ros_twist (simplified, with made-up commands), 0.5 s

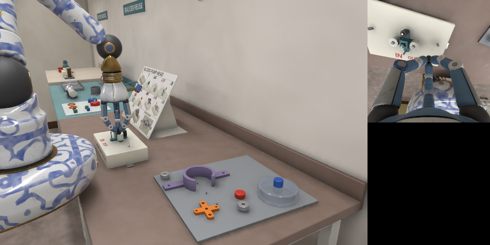R 329 176 118, 0 -1 -100, -28 -96 1, 8, tips 0 -12 146, 11 6 146, -10 6 147. Base. Camera 135 -679 411, 43 85 -31, 89 -46 -2

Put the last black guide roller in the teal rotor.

twist: {linear: {x: -0.018, y: 0.114, z: -0.002}, angular: {x: -0.01, y: 0.01, z: -0.41}}
gripper: {position: 0.000}
thumb: {thumb_x: 0.000, thumb_y: 0.000, thumb_z: 0.000}
index: {index_x: 0.002, index_y: 0.002, index_z: 0.000}
middle: {middle_x: -0.002, middle_y: 0.000, middle_z: 0.002}
cmd_vel: {linear: {x: 0.000, y: 0.000}, angular: {z: 0.000}}
